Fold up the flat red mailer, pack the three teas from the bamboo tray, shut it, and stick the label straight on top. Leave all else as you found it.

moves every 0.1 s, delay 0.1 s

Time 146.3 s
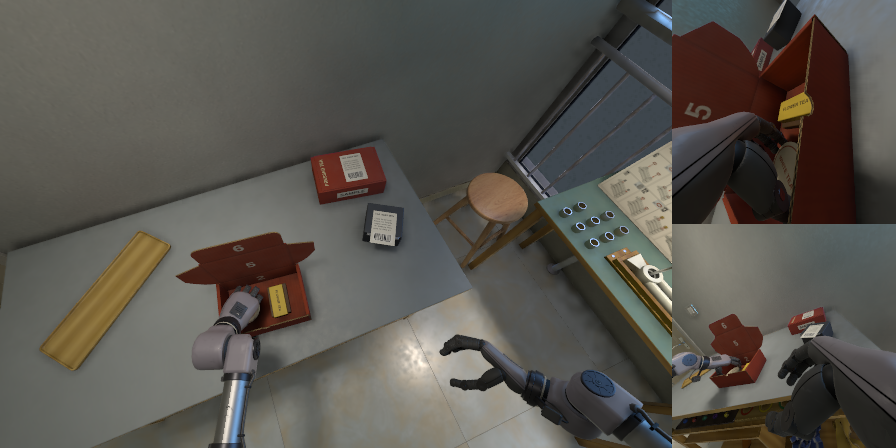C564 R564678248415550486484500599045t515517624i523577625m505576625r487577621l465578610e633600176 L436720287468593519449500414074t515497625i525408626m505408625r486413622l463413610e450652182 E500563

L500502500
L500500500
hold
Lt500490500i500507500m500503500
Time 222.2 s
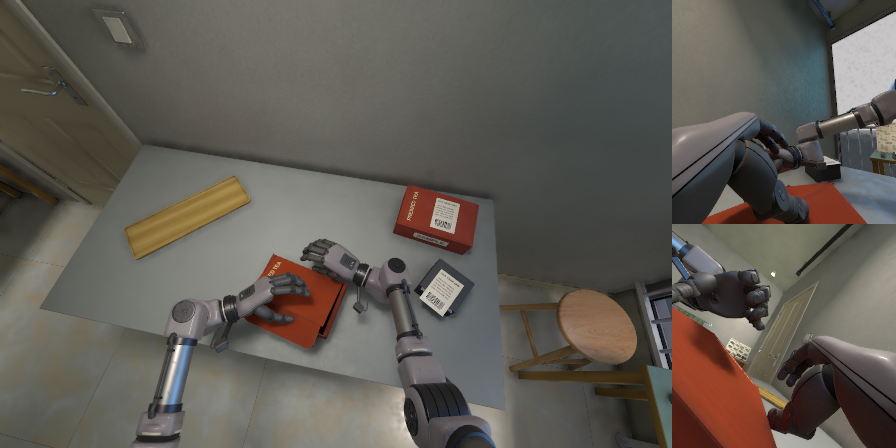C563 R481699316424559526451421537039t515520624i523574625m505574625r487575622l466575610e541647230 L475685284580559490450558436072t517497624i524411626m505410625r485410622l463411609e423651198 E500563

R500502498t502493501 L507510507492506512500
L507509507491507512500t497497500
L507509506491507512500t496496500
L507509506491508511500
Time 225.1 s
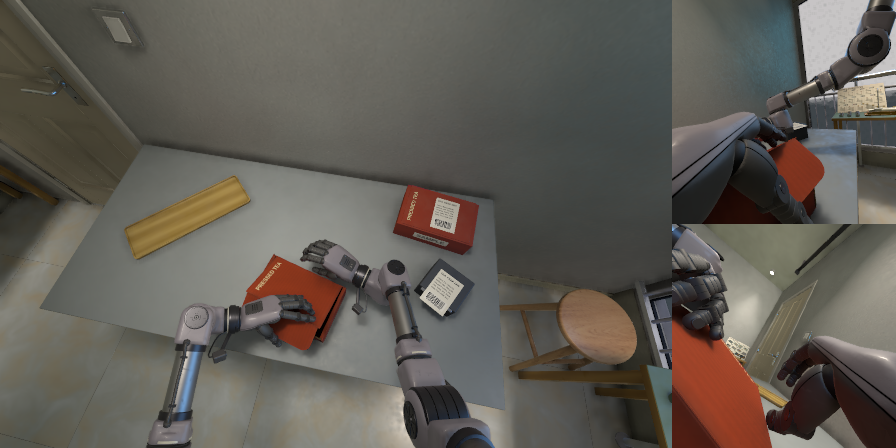C563 R480699316424559527452421539040t515519624i523574625m505574625r487575622l466575610e541648229 L472694270562575476427544448096t515512623i526396625m505394626r484393622l460398603e425652193 E500563

R500496493500503500500
R499499493
R499502495 L501500500
L503500505501501500500
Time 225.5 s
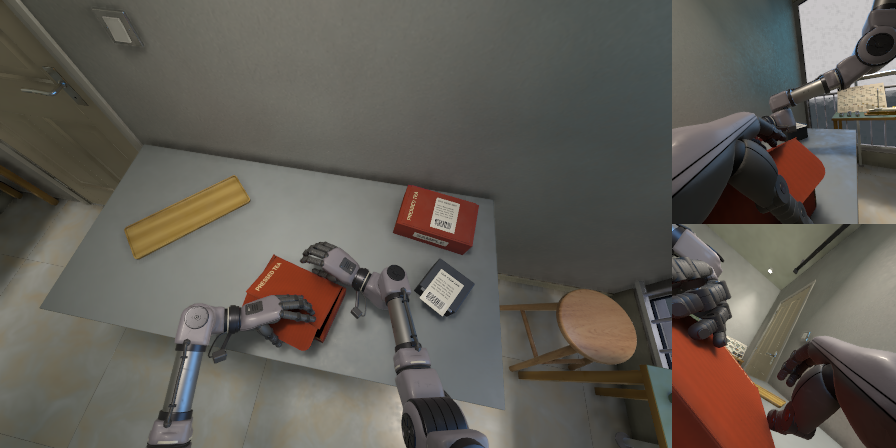C563 R480698314425559529453421540039t514520624i523574625m505574625r487575622l466575610e540649224 L472694271562575476427544448096t515513623i526396625m505394626r484393622l460398603e426652193 E500563

R499502498 L506501508502503499500
Rt502498500 L507501511503503498500
Rt503497501 L507501513504501498500t499498501
L507500514
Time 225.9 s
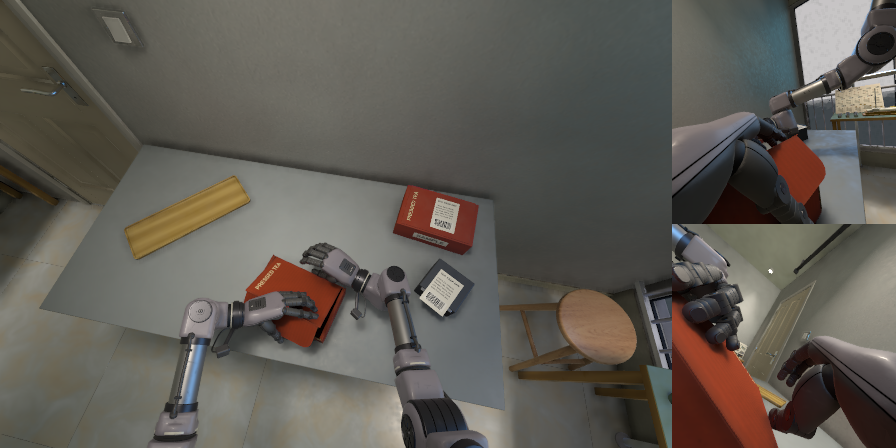C563 R480699314425559529453421540038t513522624i523574625m505574625r487575622l466575610e540649224 L474695274563574477426547451096t516515622i526395625m505393625r484394622l460398603e428652198 E500563

Rt504496501 L507500513502500500500t498496501
Rt505495501 L507499515
L508499515498501500500t498496501
Rt508494501 L508498514496502500500
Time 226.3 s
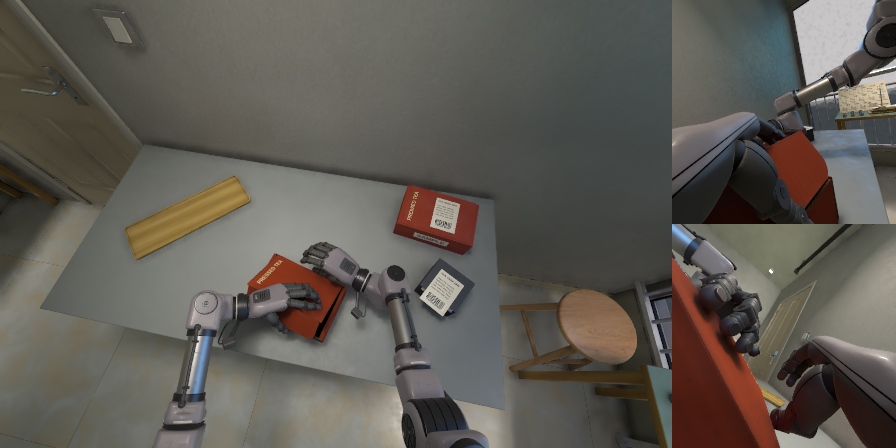C563 R481698315425560530452421539038t509521624i523574625m505574625r487575622l466575610e540649225 L477694281562576481427548451096t516515622i526396625m505393625r484394622l460398603e431653202 E500563

Rt511494501 L508498512495503499500t498495502
L506499508t498494502
hold
Rt515494501 Lt498492503
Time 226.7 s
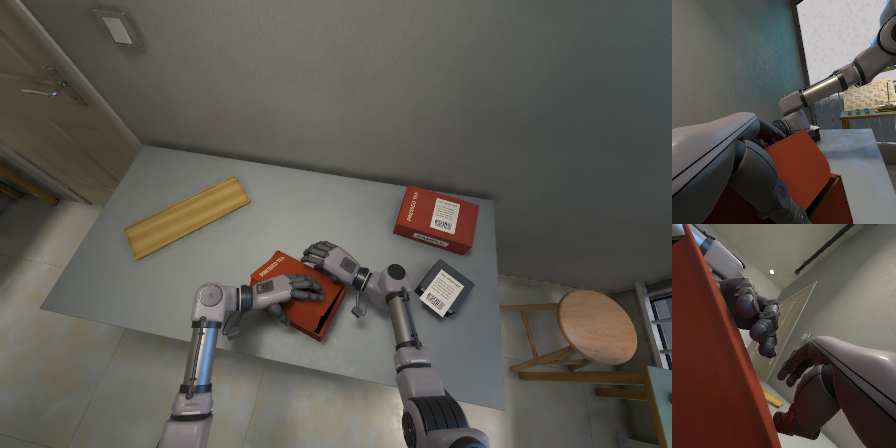C563 R485698319426560530452421538038t507521623i523574625m505574625r487575622l466575610e544648229 L482692288561577481427546450096t515516622i526396625m505393625r484394622l460398603e437652208 E500563

Rt516494501 L504504500496504497500t498491503
Rt517494501
Rt518494501 Lt499491503
Rt518494502
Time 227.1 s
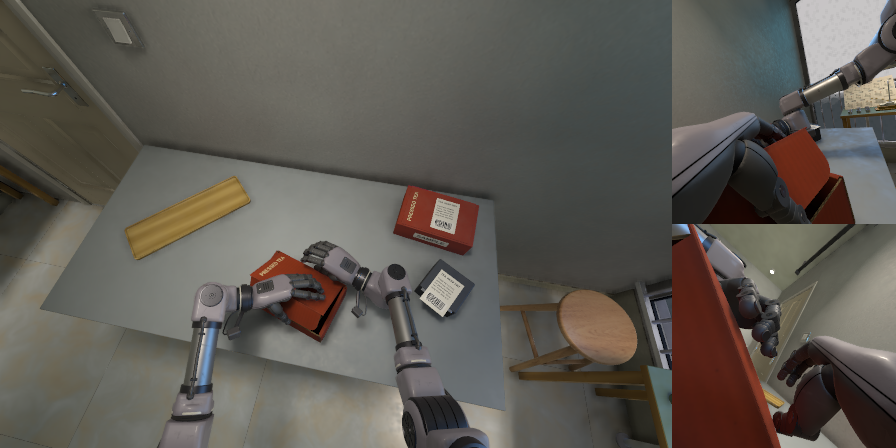C563 R481698315426560530452421538039t508520623i523574625m505574625r487575622l466575610e540649225 L478692284561577482426546450096t514514622i526396625m505393625r484394622l460398603e433653204 E500563

Rt518494502 Lt499491503
Rt518494501 Lt499491503
Rt518494501 L503505499t500494502i500502501m500502500r500501500l500501501
R497504493 L500505497498507494500t501498501i499505501m500505500r500505500l501503502
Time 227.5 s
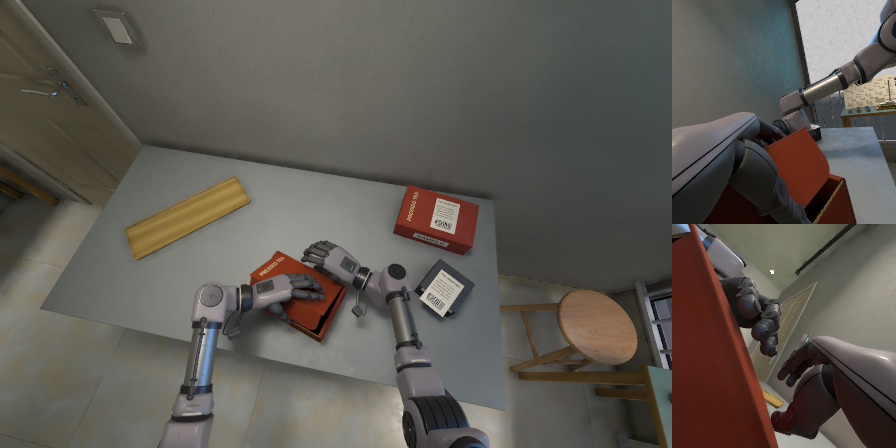C563 R481698315426560530452421538039t510520624i523574625m505574625r487575622l466575610e540649225 L478692284560578483426546450096t514513623i526396625m505394625r484394622l460398603e433653203 E500563

R498504493 L496504494501509493500i499508501m500508500r501508500l501506503
R498503494 L495504494501508493500t500499501i499510500m500510500r501510500l502507504
R498503494498501501500 L496505495500506494500i499510500m500511500r501510500l502508504
L498505498498505495500i499509500m500511500r501511500l502509503
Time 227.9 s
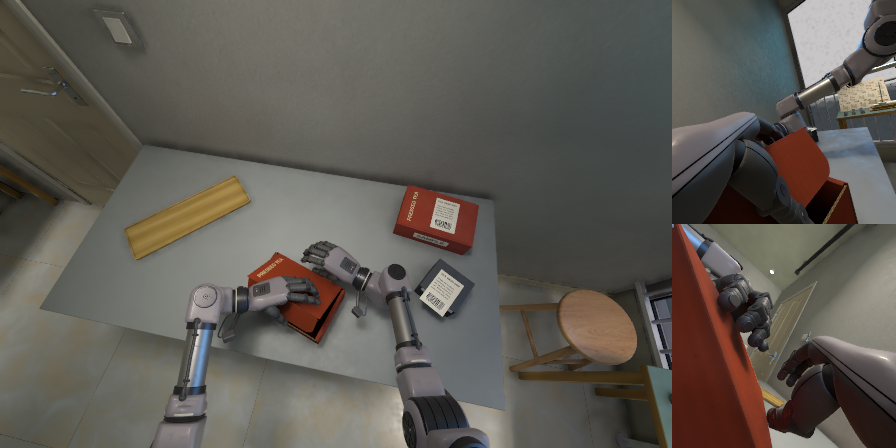C563 R481698315425560530452421539039t517521624i523574625m505574625r487575622l466575610e540649225 L475692282563576484426552457096t516516622i525405626m505403625r485403622l462405607e429653203 E500563

Rt509493500 L499505500t499489504i500499500m500499500r500504500l501503501
L500504501t500475506i500504501m500499500
Rt507493500 L500504501495503498500t500463507i499510501m500502500
Rt507493501 L500504502495503499500t500464504i499515501m500506500
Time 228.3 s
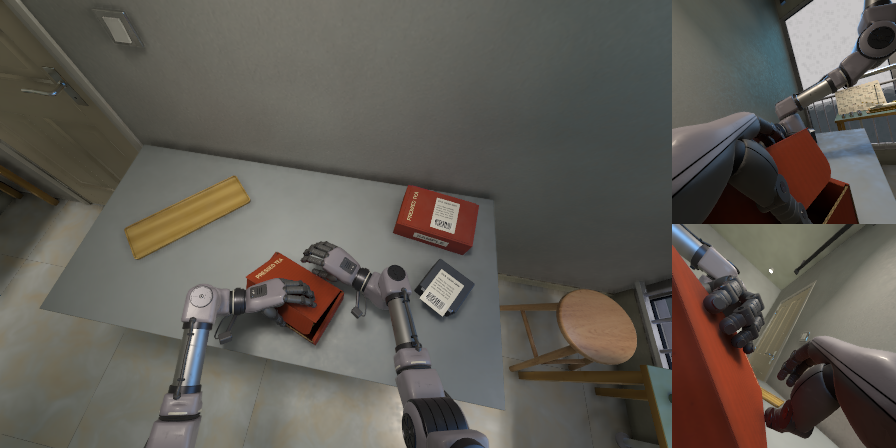C563 R481698315426560531453421539039t518520624i523574625m505574625r487575622l466575610e540649224 L474693282564576484426553458085t515508624i525408626m505407625r485409622l464413610e428652204 E500563

Rt506493501 L500504503494503499500t501471501i499519499m500508499
Rt505493501 L500503503i499519498m500506499r500504500l500501500
Rt504492501 L500501503496502499500t500480499i499520498m500507499r500505500l500502500
L498501503496501500500t500478498i499519498m500506500r501506500l500502500
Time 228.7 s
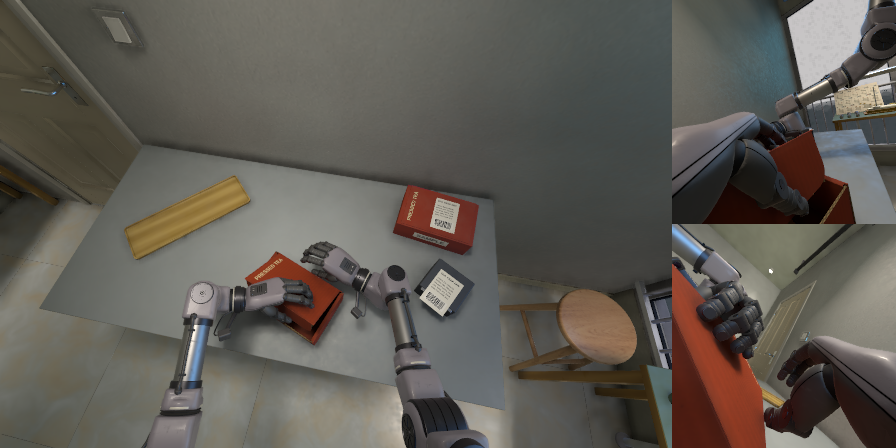C563 R481698315426559530453421539039t518520625i523574625m505574625r487575622l466575610e540649224 L474694282563575480426551457065t516494627i524414626m505413625r485411622l464415610e428652206 E500563

Rt503492501 L497501503496501501500t500476498m500506500r500504500l500500499
Rt502492500 L498501504497501501500t500476497i499518498r500504500l500500499
L499500504497501501500t499476497i499518498m500506500l500499498
Rt502492500 L499501503498500501500i499519497m500507499r500504500l500499498
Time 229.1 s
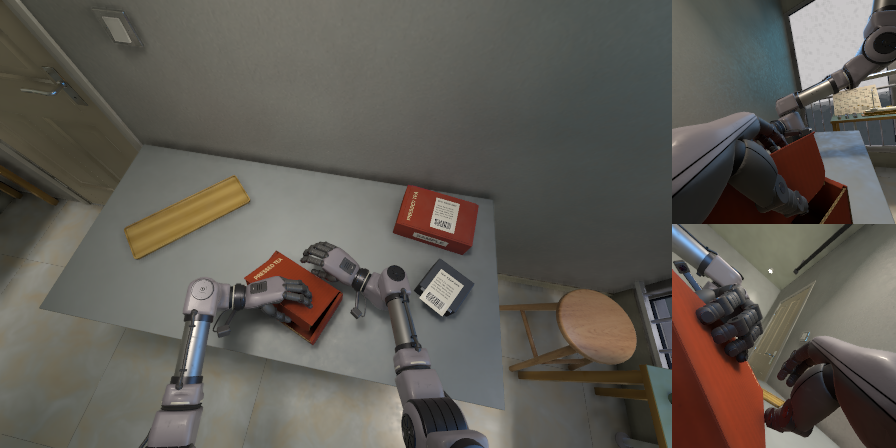C563 R481698314425559530453421539039t517520625i523574625m505574625r487575622l466575610e540649224 L474694282562574476425549456061t516493626i524417626m505415625r486416622l465420611e428652208 E500563

Lt499477497l500500498
Rt502492501 Lt499479498i499516498l500501499
Rt502492501 L499501502t500481498i499512499m500505500
Rt501492501 Lt499487499i500507499m500503500r500502500
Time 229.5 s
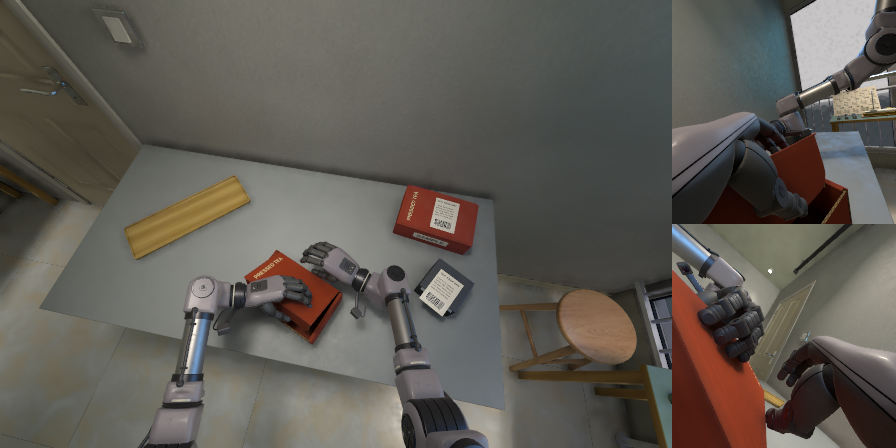C563 R481698314425559530453421539039t516520625i523574625m505574625r487575622l466575610e540649224 L474693283563574475425549455061t515494625i524418625m505417625r486417622l465420609e428652208 E500563

L497505500501500501500t499489500i500506500m500501501r500501500
Rt501491500 L496508498502500500500t499493500i500504500
L496509496t499495500i500503500m500500501
L496508497500500500500t499498500i501501500r500501500
L497507497t500498499i500502500m500502500r499500500l500502500
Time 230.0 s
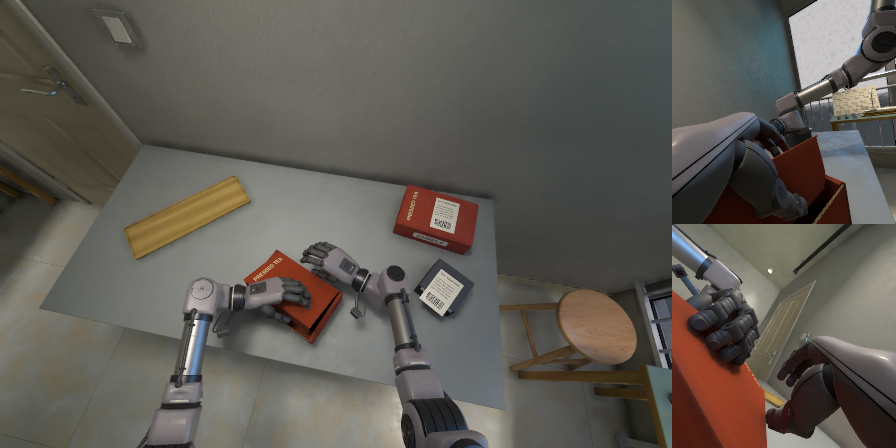C563 R480698314425559530453421540040t516519624i523574625m505574625r487575622l466575610e540649224 L473696282563574476425550456061t515494625i524419626m505416626r486417622l465420609e427652208 E500563

Rt501492501 L497506497498500502500t500499500m500502500
Rt500492501 L497505497496500503500i500503500m500501500r500499500
L498504498495500504500t499498500i500500499m500502500
L498503498493500505500t500499500i500499500
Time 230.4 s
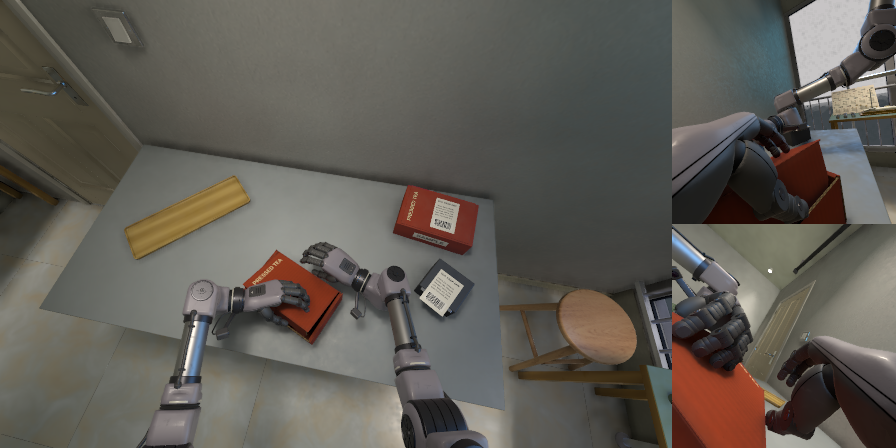C563 R481699314425559530453421540043t516516625i523574625m505574625r487575622l466575610e540649224 L472697281562574474424548455062t515495625i523421626m505416626r486415622l465421609e428652208 E500563

Rt500496500 L498503497492499506500
L498504497490500507500t500501500m500501500l500501500
Rt500498500 L498504496489500508500i500495500m500496500r500499500l500498501
Rt501500500 L498503498489500508500t499498500i501494500r500498500l499495501
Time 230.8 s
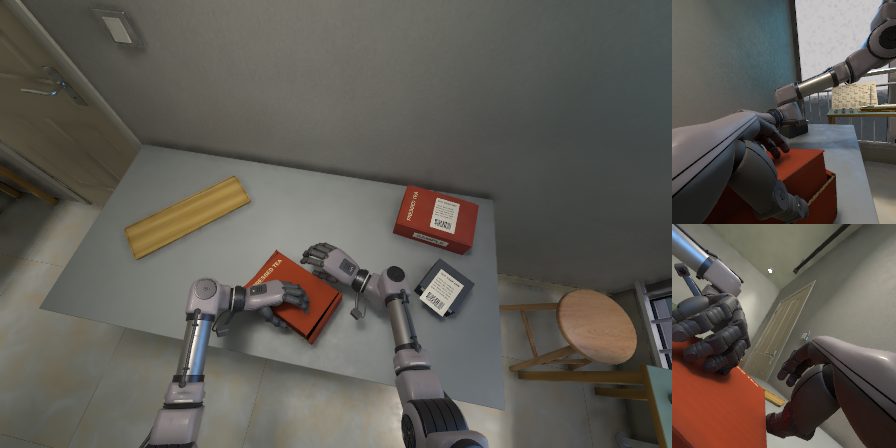C563 R481699314425560530453421540045t515514625i523574625m505574625r487575622l466575610e540649224 L471698280556575466421536451062t516496625i524419626m505417626r486415622l465420609e430652209 E500563

Rt501501500 L498503497489500507500
Rt501502500 L499503498493500505500
Rt500503499 L500502499497500502500l499496499
Rt500504499
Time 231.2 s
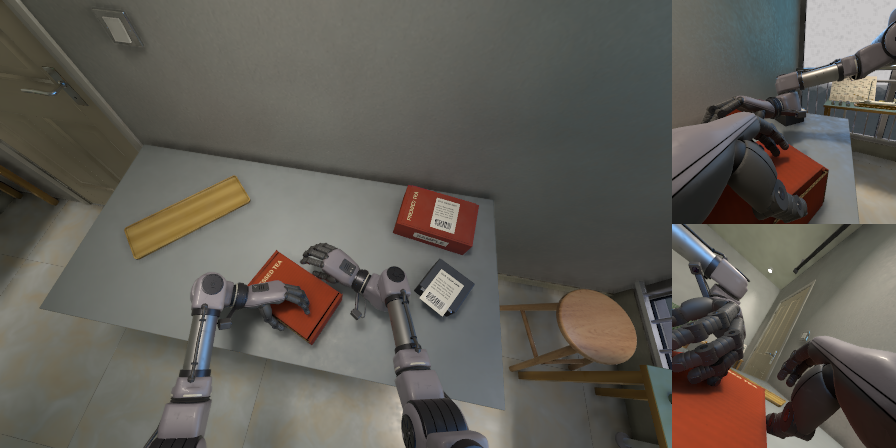C563 R481699314425560530453421540044t515515625i523574625m505574625r487575622l466575610e540649224 L470699279550575457419523447065t515494625i524413626m505413626r486413622l464414610e432652210 E500563

Rt500504499 L500500500500500500500l499496499
Rt501504500 L500499500498500501500
L500499501495499503500l500499500
R500500500t500502500 L499500501494499504500
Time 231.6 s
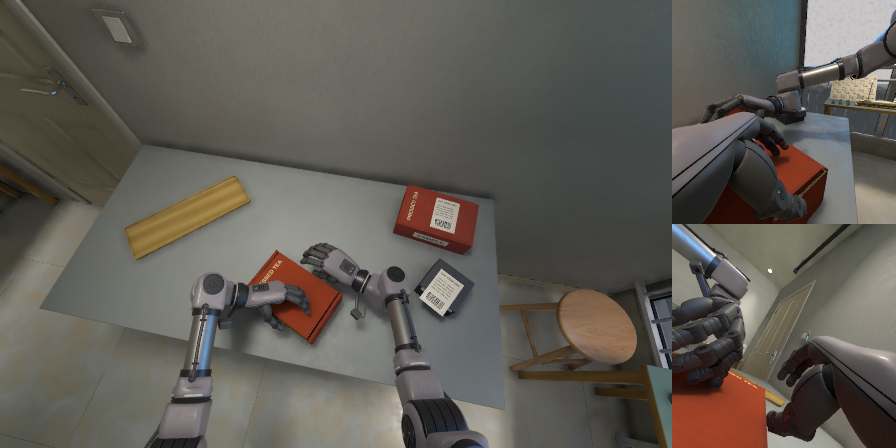C563 R481699314425559530453421540040t515519624i523574625m505574625r487575622l466575610e540649224 L470699278549575456419521446065t515494625i524413626m505413626r486413622l463410609e432652211 E500563

L499501500494500504500
Rt500499500 L499503500495500504500
Rt500499500 L500502500496500503500
L499502499
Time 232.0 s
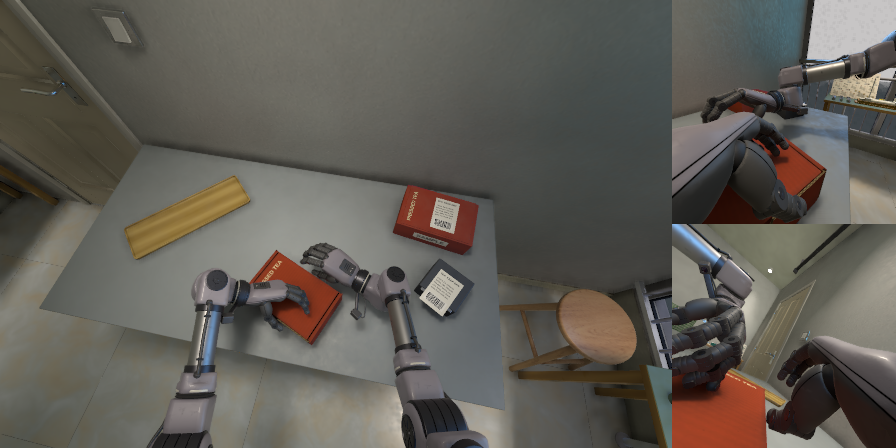C563 R481699314425559530453421540040t515520624i523574625m505574625r487575622l466575610e540649224 L470699279545574450418513444065t515494625i524413626m505413626r486413622l463409609e434652213 E500563

Ll500502500
L499502499499500501500
Ll501503501
Rr500499500l500501500 Lt500501500i500498500m500498500r500498500l501505502
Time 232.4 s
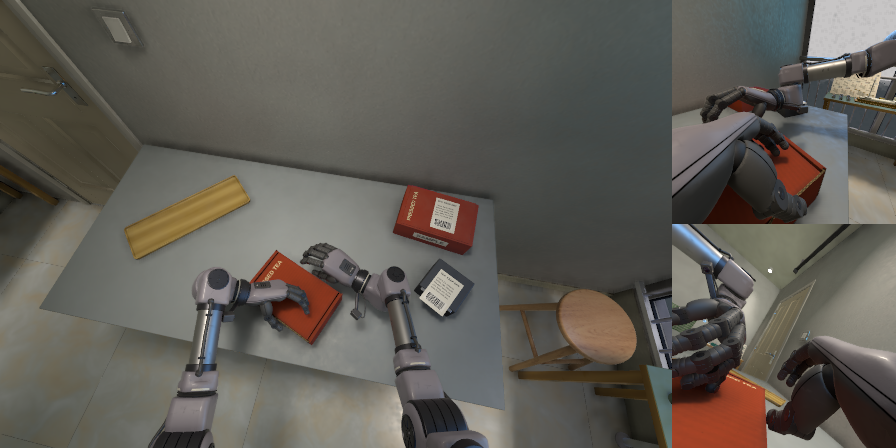C563 R481699314425559530453421540040t515519624i523574625m505574625r487575622l466575610e540649224 L470699279544574450418512445065t515494625i524413626m505413626r486413622l463408608e434652213 E500563

R500495500t500503500i500497500m500497500r500496500l501497500 L500498499t500502500m500497500
R500486500t500504500i500496500m500495500r500495500l501496500 L500492499i500498500r500498500
R502480499t500504500i500496500 L499486498499499500500
R507476500499501500500i500499500m500499500l501497500 L496483497500498499500l500499500
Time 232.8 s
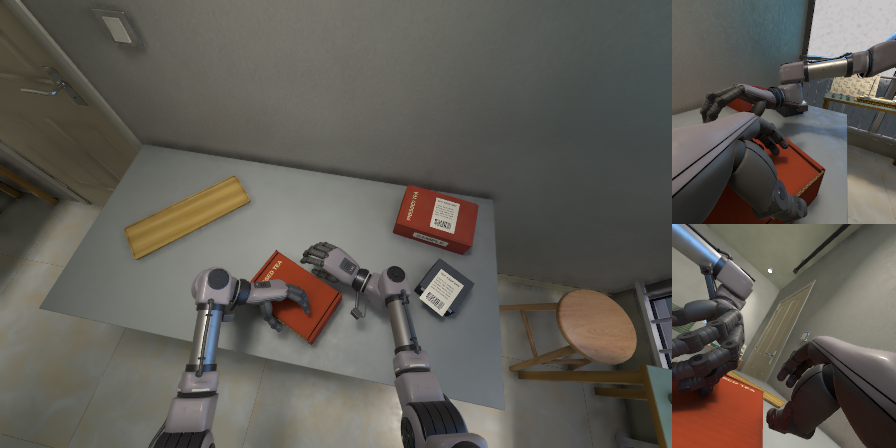C563 R481695314425559530453421540034t515522624i523571625m505571625r487571622l467572610e539650221 L470697278544574450418511444069t515495625i524411626m505411626r485411622l464413610e434652212 E500563

R521481502498504501500t500510498i500495499m500498499 L489485492500495497500l500498499
R537491504496507501500t500501500i500499500m500499500 L479491486501492495500
R552499504495508501500t500504500i500498500m500498500 L473494480501489493500
R559502504494509501500t501507499i500495500m500497500 L471495477501487492500l499497499
